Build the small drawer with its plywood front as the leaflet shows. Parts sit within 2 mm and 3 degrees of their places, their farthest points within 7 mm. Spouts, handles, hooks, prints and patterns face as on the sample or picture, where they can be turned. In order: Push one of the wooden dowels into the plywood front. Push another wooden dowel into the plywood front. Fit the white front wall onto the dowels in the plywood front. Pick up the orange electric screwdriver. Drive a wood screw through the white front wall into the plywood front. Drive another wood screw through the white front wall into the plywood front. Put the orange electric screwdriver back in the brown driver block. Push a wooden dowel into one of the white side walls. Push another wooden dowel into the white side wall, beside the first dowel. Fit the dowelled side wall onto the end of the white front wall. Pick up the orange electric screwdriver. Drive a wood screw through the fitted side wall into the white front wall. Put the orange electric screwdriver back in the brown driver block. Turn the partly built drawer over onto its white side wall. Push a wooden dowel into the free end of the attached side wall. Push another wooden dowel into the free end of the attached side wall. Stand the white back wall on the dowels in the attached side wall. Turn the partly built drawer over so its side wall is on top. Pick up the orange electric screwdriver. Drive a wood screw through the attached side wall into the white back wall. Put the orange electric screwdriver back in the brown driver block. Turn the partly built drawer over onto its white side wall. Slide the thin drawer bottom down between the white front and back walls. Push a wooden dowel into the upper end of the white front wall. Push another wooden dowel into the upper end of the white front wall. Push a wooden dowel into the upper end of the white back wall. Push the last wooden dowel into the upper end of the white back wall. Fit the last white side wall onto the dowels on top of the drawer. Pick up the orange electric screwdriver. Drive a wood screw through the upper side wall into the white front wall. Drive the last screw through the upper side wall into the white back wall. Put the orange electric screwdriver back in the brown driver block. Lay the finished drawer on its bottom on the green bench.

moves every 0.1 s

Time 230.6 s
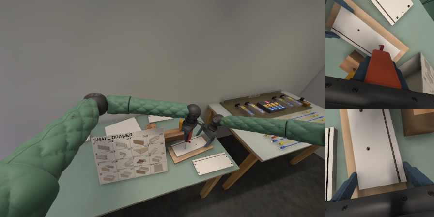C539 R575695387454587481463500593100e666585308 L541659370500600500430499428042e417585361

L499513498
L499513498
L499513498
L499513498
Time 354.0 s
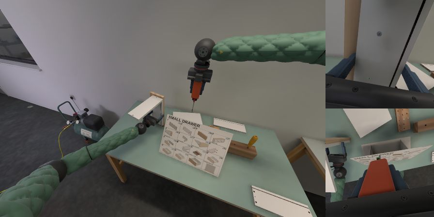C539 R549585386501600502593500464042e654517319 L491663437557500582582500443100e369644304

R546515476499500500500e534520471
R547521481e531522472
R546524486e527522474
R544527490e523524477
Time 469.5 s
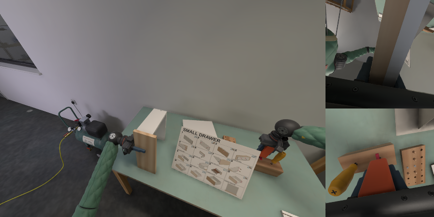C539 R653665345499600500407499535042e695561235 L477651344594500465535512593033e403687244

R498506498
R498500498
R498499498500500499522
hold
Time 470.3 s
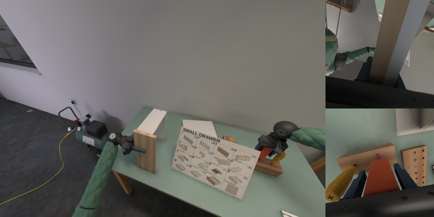C539 R653666345500600500407500536064e695561236 L477651344594500465534512593033e403687244

R499491499
R499482499
R499476499
R499473499
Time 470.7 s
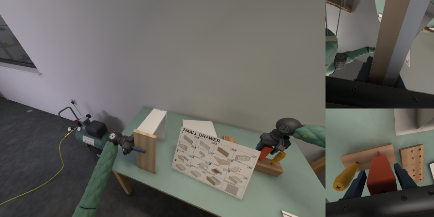C539 R653659345500600500406500535064e695561234 L477651344594500465534512593033e403687244

R499472499
R499473499
R499473499
R499473499
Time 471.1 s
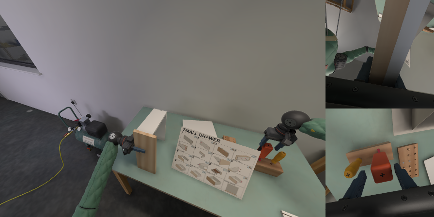C539 R653648345500600500407500535064e695561230 L477651344594500465534512593033e403687244

R497473500
R493473500500499500500
R486470502500497500500
R479467503500494500500
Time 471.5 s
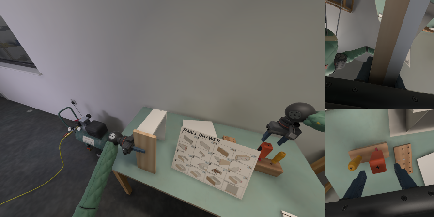C539 R649637346500600500406500533064e695561229 L477651344594500465534512593033e403687244

R471463505500491500500
R466461506500490500500
R465460506500491500500
R464460506500491500500
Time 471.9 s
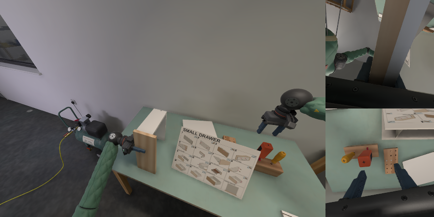C539 R636621348500600500402500520064e695559236 L477651344594500465534512593033e403687244

R464459506500490500500
R464460506500490500500
R466463505500491500500
R470467504500492500500e496486528 Le500500504
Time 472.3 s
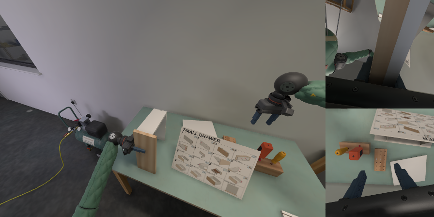C539 R622605351500600500400500506064e694555247 L477651343594500465534512593033e403687243

R478475503500494500500
R484480502500495500500
R491489500
hold
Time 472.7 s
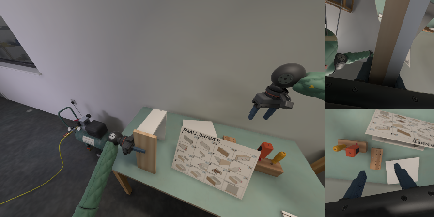C539 R617599352500600500400500500064e694551252 L477651343594500465534512593033e403687243

hold
hold
R498498499
hold
hold
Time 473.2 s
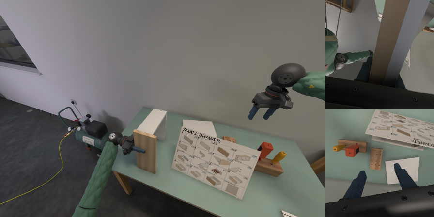C539 R617599352500600500400500500064e693551253 L477651343594500465534512593033e403687243

hold
L500493503497500501500
L502485509494500502500
L506475517489500504500
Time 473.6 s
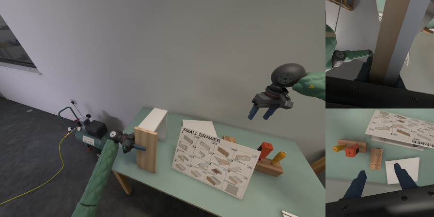C539 R617599352500600500400500500064e693551253 L478648346594500465534518592033e403687246

R498499499 L508468522485500505500
L509463525482500506500
L509464524482499506500
L508465523482499506500
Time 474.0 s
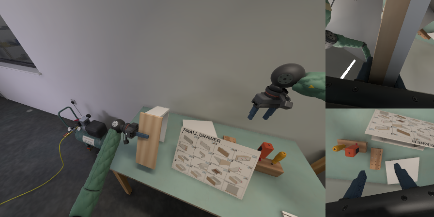C539 R616600352500600500400500500064e693551252 L482634356594500466531545584033e401684261

L507468521483499506500
L507470519483498506500
L506473517485497505500e503492527
L505476514487497503500
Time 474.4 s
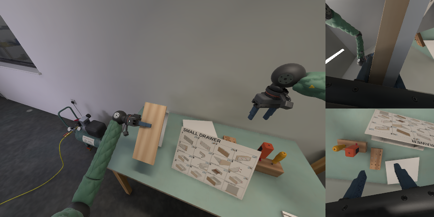C539 R616599352500600500400500500064e694551251 L485624365595501469522570568033e399679272

L504481511489496502500
L502487508491496502500
R499498498 L501491507492496502500
L500494506492497501500
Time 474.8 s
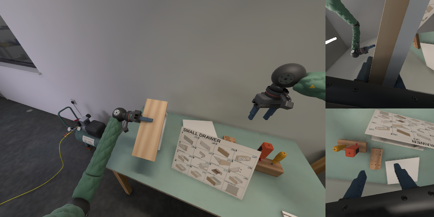C539 R616599351500600500400500500064e693551251 L487620369597501474514582556033e398678276

L500495505492497501500
L500497504492496501500
L500498505492495501500
L499500504491496501500
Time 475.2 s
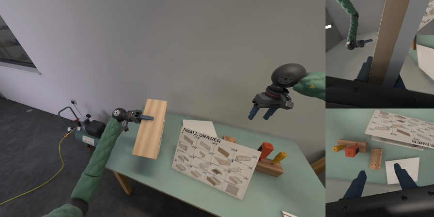C539 R617599351500600500400500500064e694551251 L487620371598501481508590543033e397677276

L499501503491496501500
L498502503491495501500
L498504504490494501500
L497507504487493500500
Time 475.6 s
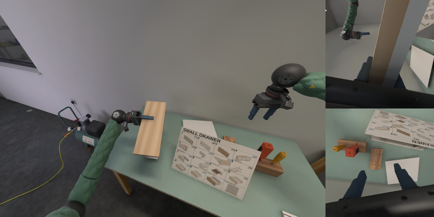C539 R617599351500600500400500500064e694551251 L487623374599501489502596528033e394677273

L497508504486493500500
L496506503488494500500
L496504502490495500500
L496501501492496499500
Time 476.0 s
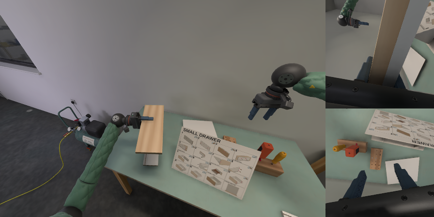C539 R617599352500600500400500500064e694551251 L486627375600501498499600509033e393678268

L497499500493496499500
L496497500492495499500
L495497500489494499500e501502496
L494496501487493499500e500502495
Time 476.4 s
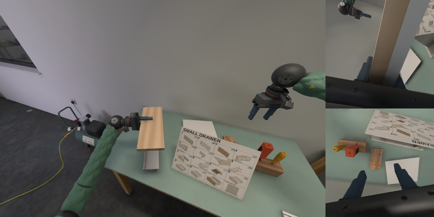C539 R617599352500600500400500500064e694551251 L485628376600501506499600494033e391679265

L494496501486493498500
L493496500485492497500
L493497500484492497500
L493496500486493497500
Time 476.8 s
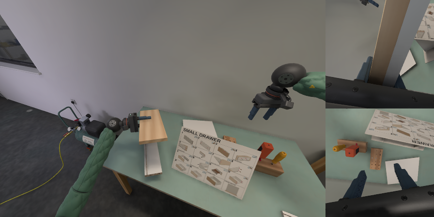C539 R617599352500600500400500500064e694551252 L482627377598501518504596472033e389679260

L493497500486494496500
L493498499487494496500
L494498499488495496500
L494498499490496496500
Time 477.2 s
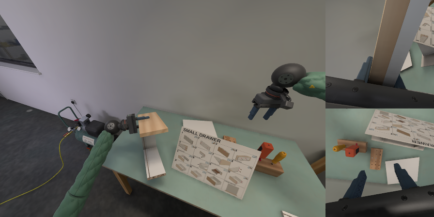C539 R617599352500600500400500500064e694551252 L480628378597501526510590457033e387680256

L494500499489496496500
L494501499488495496500
L494503500487495495500
L493505500485495494500
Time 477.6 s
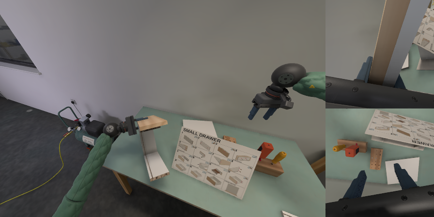C539 R617599352500600500400500500064e694551252 L478630378595501533518581444033e386680252

L492510500484495493500
L492515501483495493500e507504489
L492521502482496492500
L493525504482497491500
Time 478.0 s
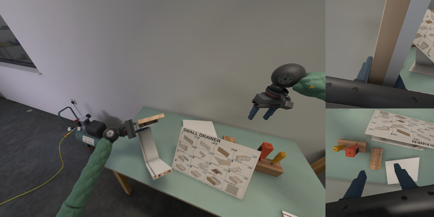C539 R617600352500600500400500500064e694551252 L475639379592501540530561427033e387681245

L493527505482497491500
L493530506481498491500
L493532508481499491500
L494533510481500491500
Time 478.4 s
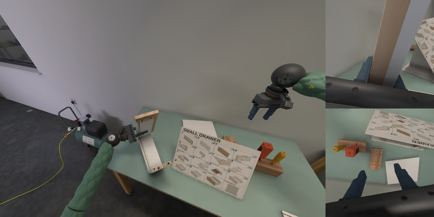C539 R617600352500600500400500500064e694551252 L472653383591501541538536415033e390683242

L494533510482500492500
L495528509486500494500
L495522507490499496500
L496517506492499497500
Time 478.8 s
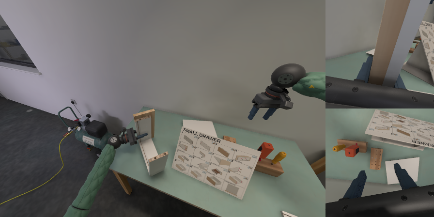C539 R617600352500600500400500500064e694551252 L470665387591501542541515410033e392684242

L496515505493500497500
L497512504495500498500
L497510503496500498500
L498505502498500499500
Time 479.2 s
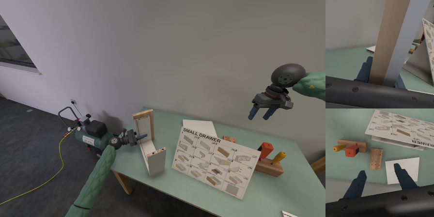C539 R617600352500600500400500500064e694551252 L469671389591501541541506409033e393684243

hold
hold
hold
L499500499500500500529
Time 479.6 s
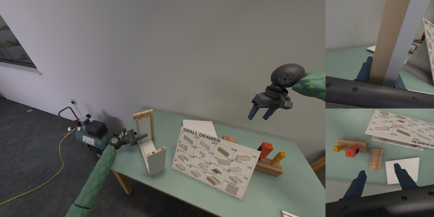C539 R617600352500600500400500500064e694551253 L469671389591501541541506409033e393684244

hold
hold
hold
hold
hold
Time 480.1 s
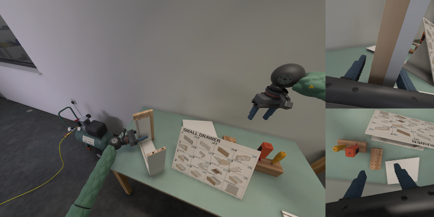C539 R617600352500600500400500500064e694551252 L469671389591501541541506409062e394684244

R494503503500500498460
R489510509500501496500
R482520516500501494500
R477526521499501492500
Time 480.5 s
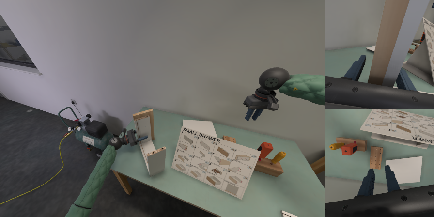C539 R613604356505600500400505501024e692549261 L469671390591501541541506409062e393684244

R472531525499501490500
R470532527499501489500e478488564
R470533527500501489500e473490566 L499498498
R472531526500501489500e471496563
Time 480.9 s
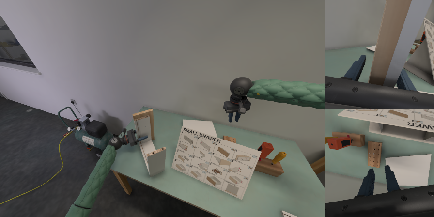C539 R600621369522597497403522503024e684545285 L470671389591501541541506409062e394684243

R471533526500501489500e465499565 Le504500504
R471534525500501489500e463501562
R471532526500501489500
R470532527500501489500
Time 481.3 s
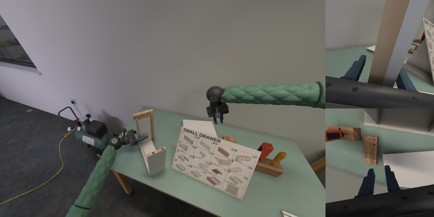C539 R588635380538593496408538504024e669545311 L470671389591501541541506409062e394684243

R470532528500500489500
R471532527500500489500
R471532526500501490500
R471532526500501490500e445516547
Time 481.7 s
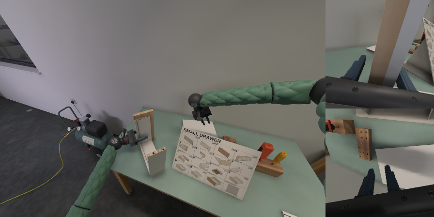C539 R578648391550586495414550505024e649550332 L470671388591501541541506409062e395684242

R471531526500501489500
R471532526500500489500
R471531527500500489500
R470533527500501489500
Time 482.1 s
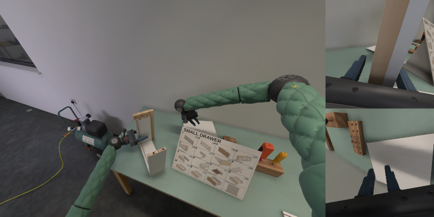C539 R565664404565576493424565505024e626558349 L470671388591501541541506409062e395684242

R470532527500501489500
R471532527500500490500
R471531527500500490500
R473530526501500490500
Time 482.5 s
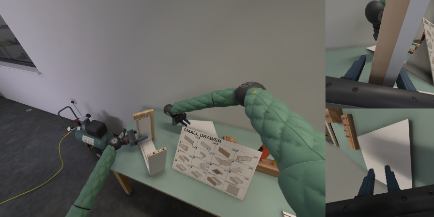C539 R554677414575566492434575505024e601570359 L470671388591501541541506409062e395684242

R476528523501500490500
R481525519501500492500
R490521510500500496500
R498517503
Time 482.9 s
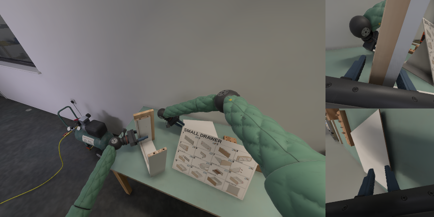C539 R545688422582557491443582506024e581581361 L471671388591500541541506409062e396684241

R503509500
hold
hold
hold
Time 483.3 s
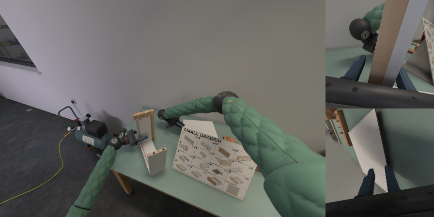C539 R546691422582557491443582506024e579583361 L470671388591501541541506409062e395684242

hold
hold
R502499499
R504499498
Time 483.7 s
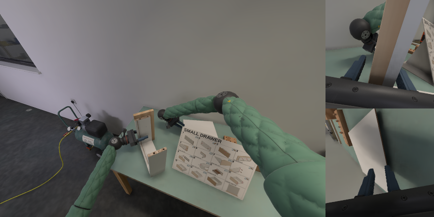C539 R546691422582557492443582506024e580583361 L470671388591501541541506409062e395684242

hold
hold
hold
R503504499
R505510499
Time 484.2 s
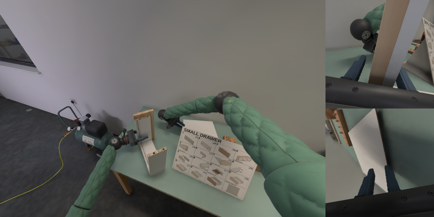C539 R547692422582557492443582506024e580584361 L470671388591500541541506409062e395684242

R506512499
R504509499
R503506499
R502504498
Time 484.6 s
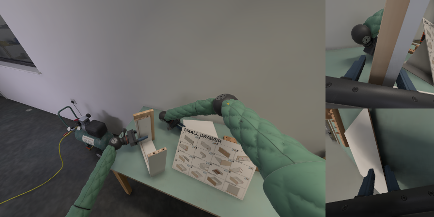C539 R548696422582557491443582506024e579587360 L470671388591501541541506409062e395684242

R504502498
R506500498
R507499499
R507498498
